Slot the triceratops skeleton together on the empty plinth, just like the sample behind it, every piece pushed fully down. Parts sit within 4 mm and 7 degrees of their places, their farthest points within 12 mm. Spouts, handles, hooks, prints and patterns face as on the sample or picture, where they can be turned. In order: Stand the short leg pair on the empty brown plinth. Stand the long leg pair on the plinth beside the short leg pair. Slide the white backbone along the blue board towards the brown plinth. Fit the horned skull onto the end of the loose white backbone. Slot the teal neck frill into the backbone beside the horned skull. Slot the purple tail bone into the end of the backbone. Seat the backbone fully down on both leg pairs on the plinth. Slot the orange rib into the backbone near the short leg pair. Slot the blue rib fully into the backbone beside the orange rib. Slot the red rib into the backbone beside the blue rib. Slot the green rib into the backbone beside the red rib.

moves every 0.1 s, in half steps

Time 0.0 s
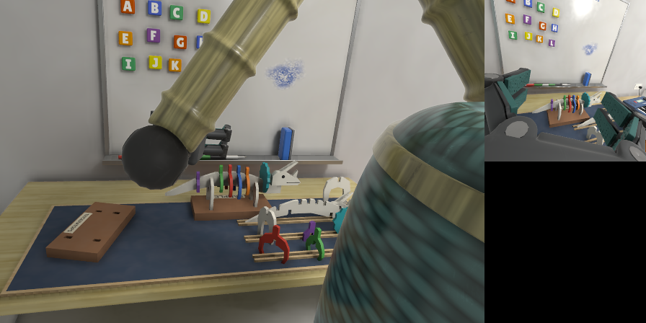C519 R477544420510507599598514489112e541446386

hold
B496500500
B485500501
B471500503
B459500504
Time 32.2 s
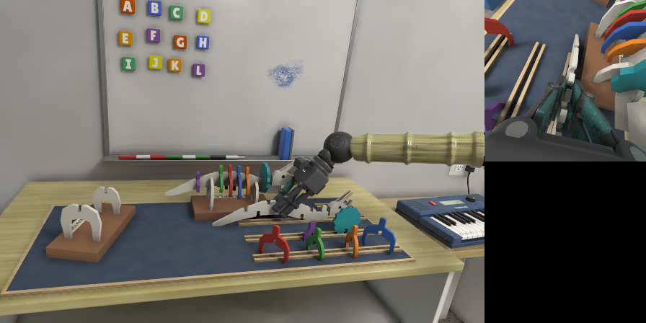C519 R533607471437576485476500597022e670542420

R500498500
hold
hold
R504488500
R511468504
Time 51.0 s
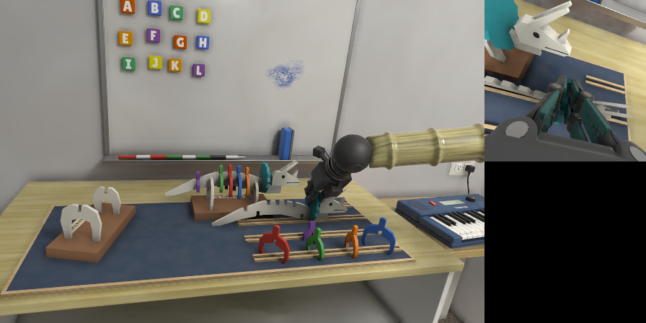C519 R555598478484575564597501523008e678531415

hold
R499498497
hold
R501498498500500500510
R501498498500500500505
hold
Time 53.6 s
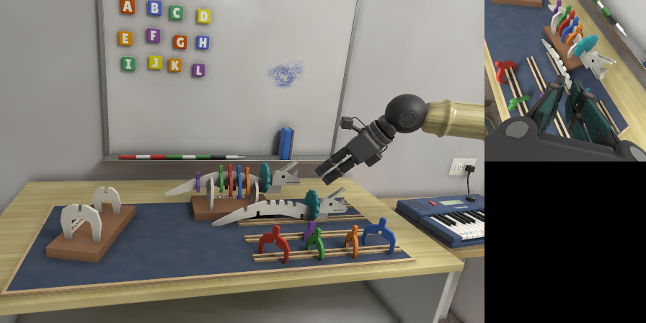C519 R558575459442576528543500591013e703532401

R499514472498462499500
R496518473500462500500
R495522477500464500500
R495522479500464500500
R494524481498462499500
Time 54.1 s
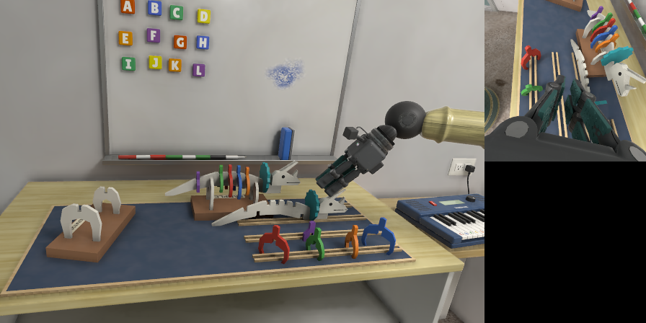C519 R557580452436577506509500600013e703535401

R492526485498462499500
R491526488500464500500
R490526490501466498500
R491526491501474498500
R489526494500482500500
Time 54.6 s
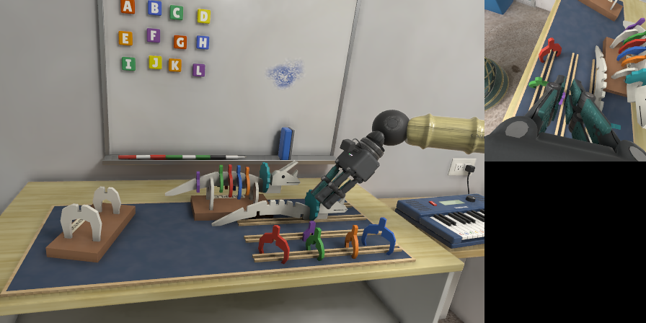C519 R555588449438577485477500597013e698537406

R495516497
R498504499
hold
hold
R492516502500500500519
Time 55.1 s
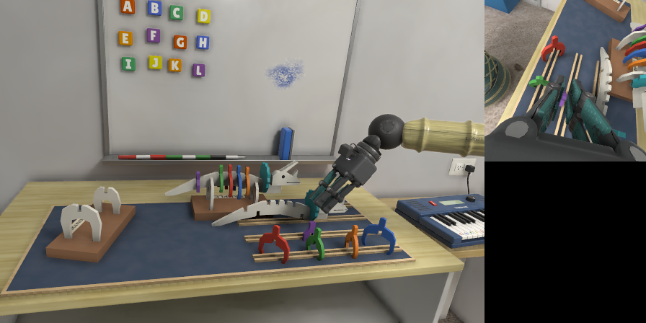C519 R554590449439577483473500596013e696538407

R485530506
R485534506501500498500
R487530502
R489526499
R490524497
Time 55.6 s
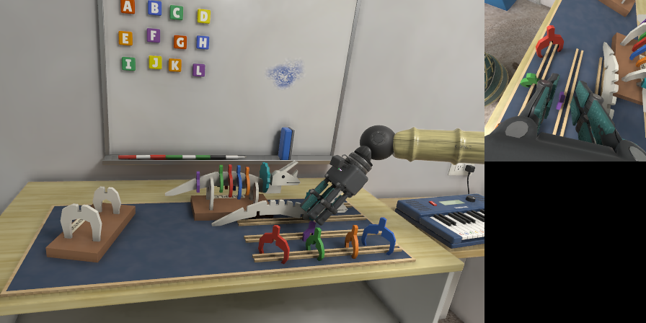C519 R551598450439578483473500596032e693540409

R495516497
hold
hold
hold
R498500499500500500468
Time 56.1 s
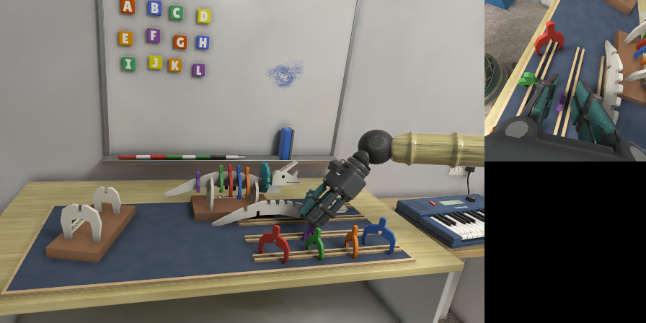C519 R550600450439578483473500596032e692540409

hold
hold
R500498500
R500494500
R498474499
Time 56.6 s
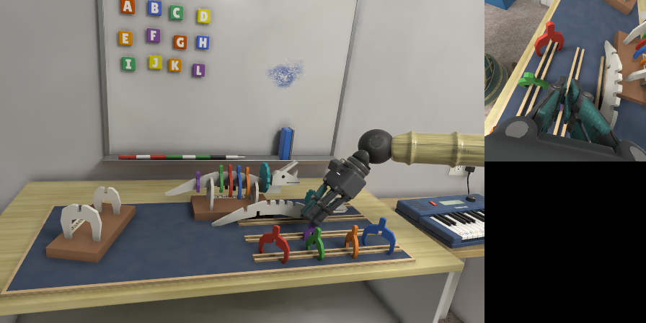C519 R550600450439578483473500596007e692540409

R496452500500502500500e504494497
R486444504500514500500
R480450507500528500500
R473460508500534500500
R467468510500536500500
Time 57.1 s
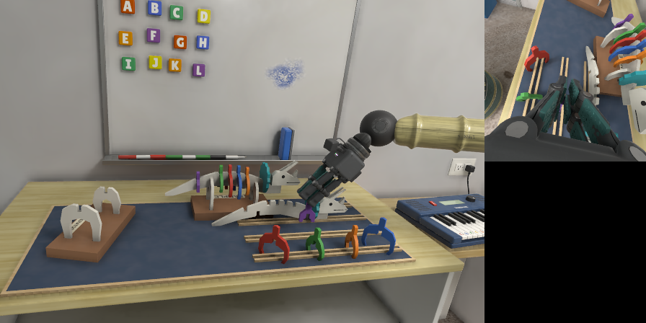C519 R545587452437578496494500600007e692535409

R464472512502538501500
R464476512502538501500
R466478513500538500500
R464480512500538500500
R461480513500538500500
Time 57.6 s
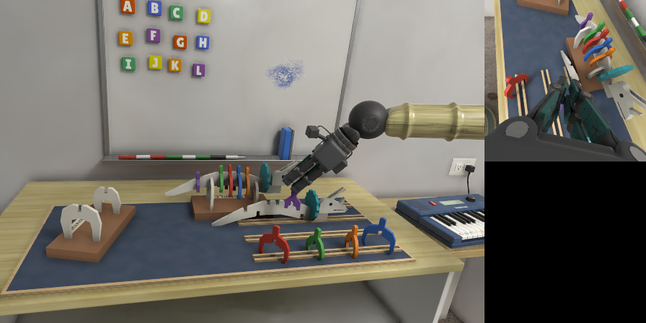C519 R537581455439577516526500597007e685526411

R461482513500538500500
R461486513501538498500e451470514
R461486513501538498500
R459486512500538500500
R459488512502538501500
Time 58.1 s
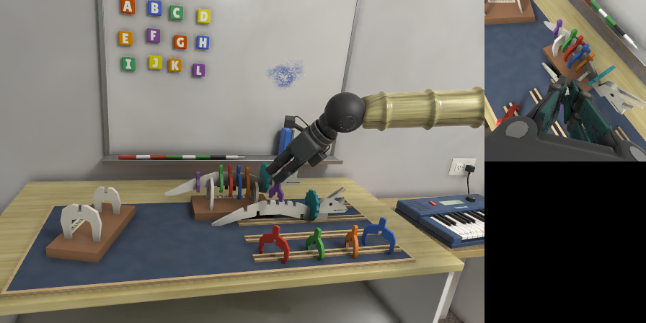C519 R526577459448578536558501581007e671517415

R460492515502538501500
R458494514500538500500
R459498512500538500500
R459502512500538500500
R462510511500538500500e423492512
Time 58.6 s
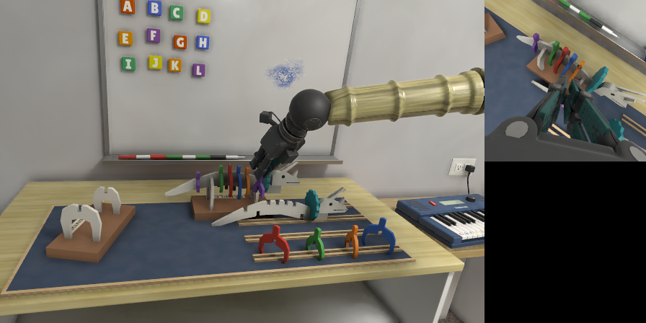C519 R514576464466578553585501552007e652511418

R465518510503538499500
R472526510503536499500
R481532506500532500500
R487538502500526500500
R493536501500518500500
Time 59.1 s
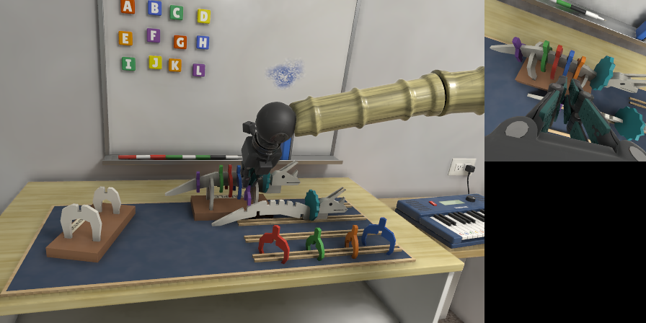C519 R508585466483577561597501525007e633511421

R497524501
hold
R501498498
hold
hold
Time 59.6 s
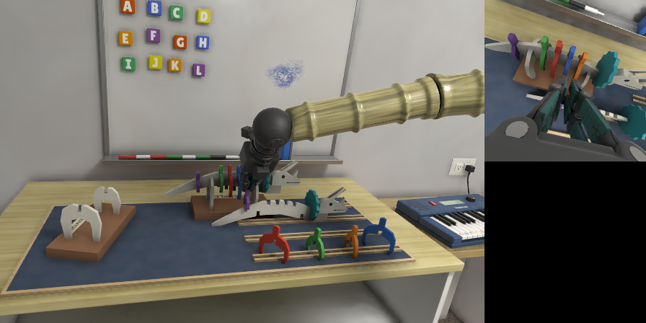C519 R508587466484577561597501523007e631512421

R500504500
R499510502
R499514502
R500514500
R501516498
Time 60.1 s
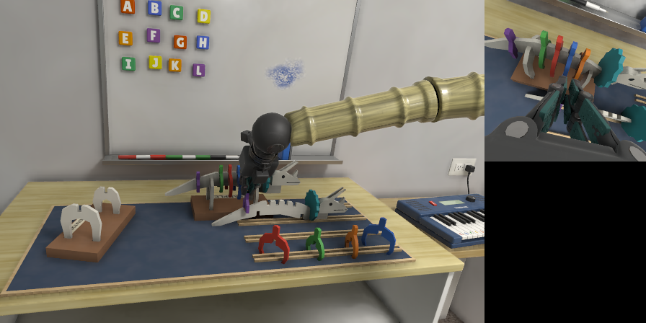C519 R508590466485577561597501523007e631513422

R501520498
R498522499
R500524500
R500524500
R501524498
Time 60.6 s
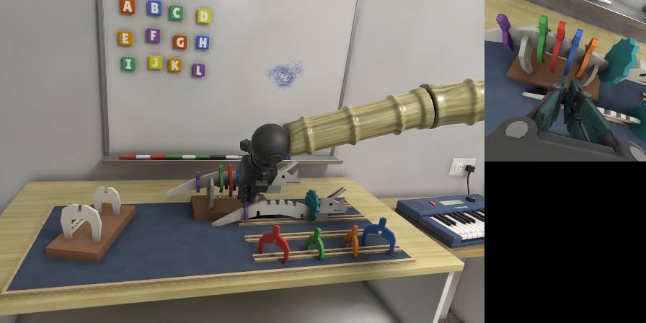C519 R508596466484577561597501523007e630516422

R500522500
R500520500
R500522500
R500520500
R499508502
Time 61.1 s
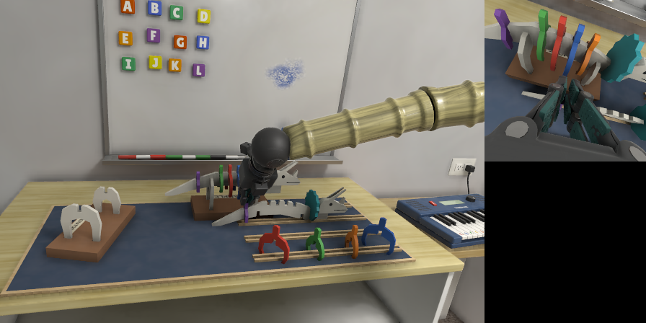C519 R508597466484577562597501523008e630517423

R499498502
R499496502498500499500
hold
hold
hold
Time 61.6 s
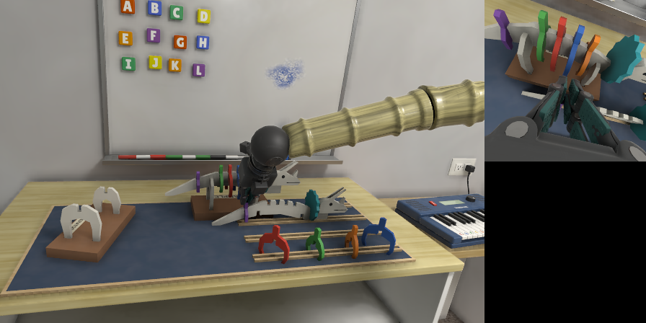C519 R508597466485578561597501523007e630516422

R500498500500500500510
R501498498500500500506
hold
hold
R500496500
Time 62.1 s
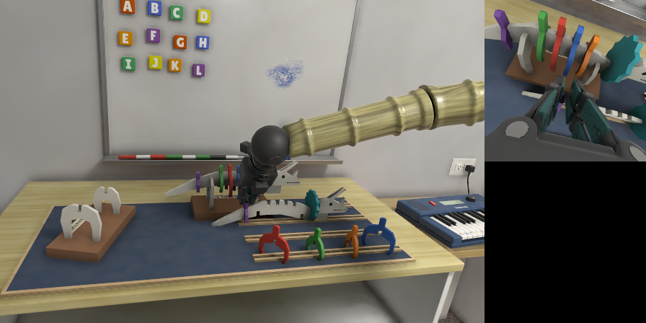C519 R508596466485578561597501523014e630516422

R500476500
R500456500500502500500
R502452501500514500500e493484496
R504460502500526500500
R505470503500532500500
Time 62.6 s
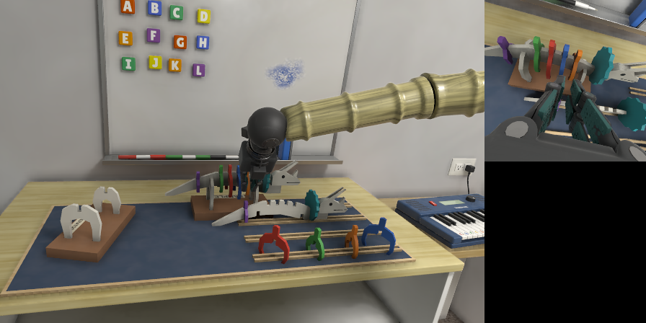C519 R509586467492578562599501511014e629512421

R508474502501536498500
R508474502501536498500
R509476505500536500500
R511478506500538500500
R511478504500538500500
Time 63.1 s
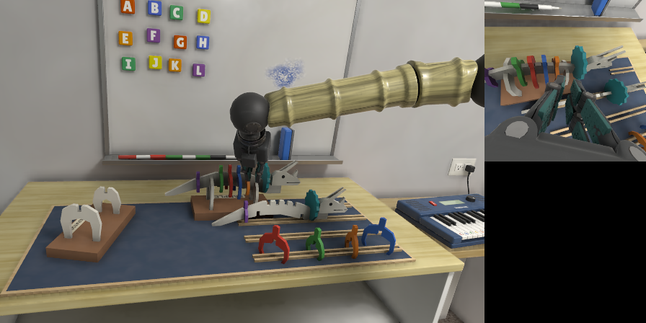C519 R512580468514578561597501476014e620508420

R510478503500536500500
R511478504498536499500
R511478504499536497500
R513478505501536498500
R513480505500536500500
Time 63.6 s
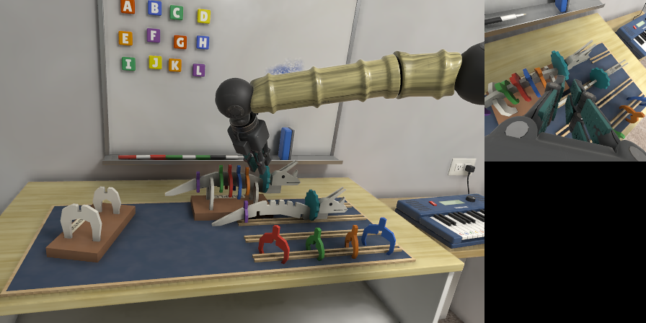C519 R515574469534579552583501444014e611506418

R517484507500538500500
R519492506500538500500
R519498506500536500500e473480487
R521506507500536500500e464462478
R519510503501536498500e467474482
